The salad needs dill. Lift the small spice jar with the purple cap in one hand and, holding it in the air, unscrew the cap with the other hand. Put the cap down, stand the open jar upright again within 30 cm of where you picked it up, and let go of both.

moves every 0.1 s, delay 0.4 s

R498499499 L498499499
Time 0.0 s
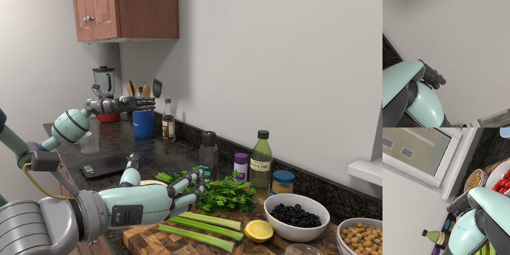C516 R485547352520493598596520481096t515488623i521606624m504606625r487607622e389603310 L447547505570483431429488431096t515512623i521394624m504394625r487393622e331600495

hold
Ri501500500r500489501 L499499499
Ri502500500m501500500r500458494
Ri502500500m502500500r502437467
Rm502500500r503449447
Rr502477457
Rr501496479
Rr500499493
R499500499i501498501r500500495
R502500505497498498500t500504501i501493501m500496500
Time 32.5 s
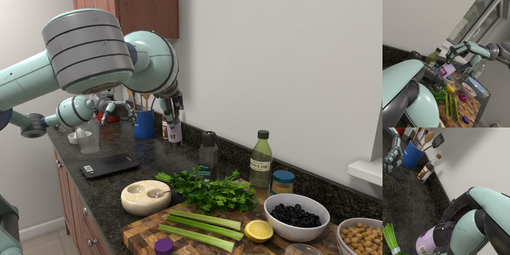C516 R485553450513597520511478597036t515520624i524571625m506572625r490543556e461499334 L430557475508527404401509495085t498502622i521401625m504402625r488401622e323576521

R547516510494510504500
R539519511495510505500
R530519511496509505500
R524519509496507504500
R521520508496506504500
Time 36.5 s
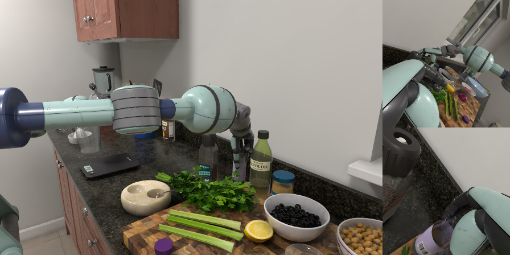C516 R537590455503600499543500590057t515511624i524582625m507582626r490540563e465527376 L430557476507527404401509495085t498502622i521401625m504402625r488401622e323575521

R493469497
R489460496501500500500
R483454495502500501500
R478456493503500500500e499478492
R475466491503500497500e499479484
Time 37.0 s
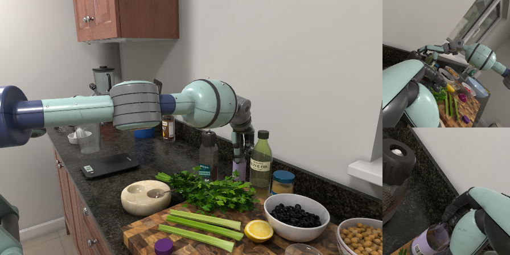C516 R537583455503600499543500590056t515511624i523582625m507582626r490540566e465525376 L430557476507527404401509495085t498502622i521401625m504402625r488401622e323575521

R474473490503500495500
R472475489504500495500
R469472488505501494500
R466472487505500493500
R468475487504500494500e493483483
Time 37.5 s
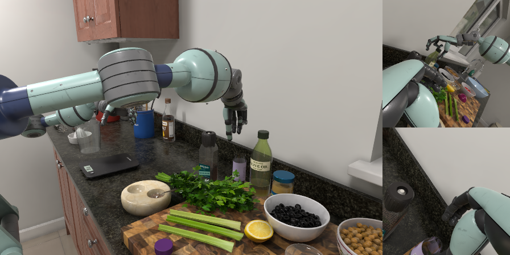C516 R529564453506600503543495590056t515511624i523582625m507582626r490540566e466510363 L430557476507527404401509495085t498502622i521401625m504402625r488401622e323575521

R474480489504500495500e494487490
R480485492503500496500e497495496
R487491495e502505501
R494495497
hold
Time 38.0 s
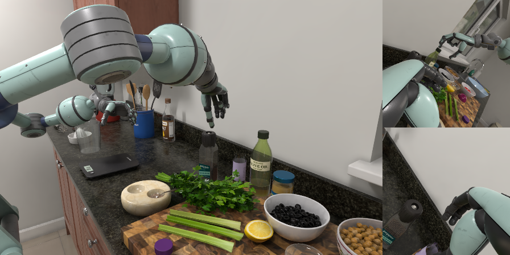C516 R514550447517598512542482589056t515511624i523582625m507582626r490540566e462497344 L430557475507527404401509495085t498502622i521401625m504402625r488401622e323575521

R497500499
hold
hold
hold
hold
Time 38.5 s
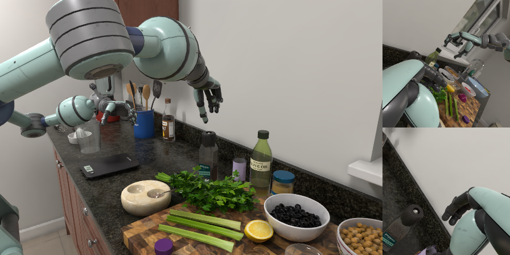C516 R510547445519597514541479589056t515511624i523582625m507582626r490540566e460494338 L430557476507527404401509495085t498502622i521401625m504402625r488401622e323575521

hold
hold
hold
hold
hold
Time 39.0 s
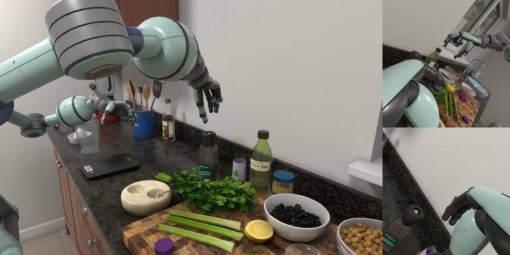C516 R510547445519597514541479589056t515511624i523582625m507582626r490540566e460494338 L430557476507527404401509495085t498502622i521401625m504402625r488401622e323575521

hold
hold
hold
hold
hold
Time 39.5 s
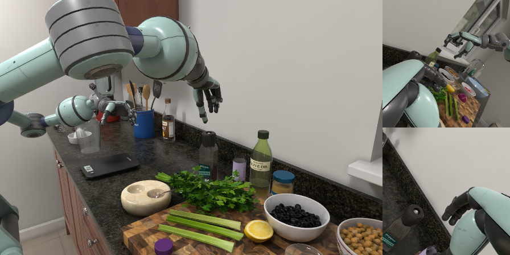C516 R510547445519597514541479589056t515511624i523582625m507582626r490540566e460494338 L430557476507527404401509495085t498502622i521401625m504402625r488401622e323575521

done
